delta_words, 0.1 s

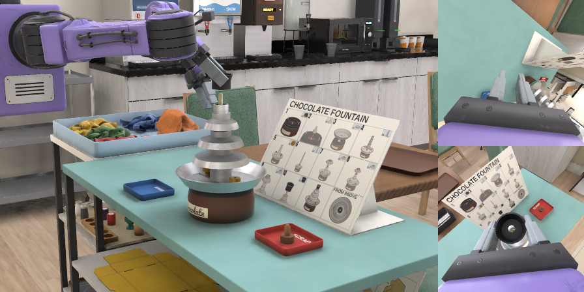R 8 180 1516, 70 71 -6, -8 0 -100, 56. L -30 308 1929, 36 84 -40, 57 -54 -62, 26. Base. Camera 537, 0 23 97, 100 0 0

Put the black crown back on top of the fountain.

R left 1 down 3 near 1 tipaway 0 close 11 L right 0 B500500500
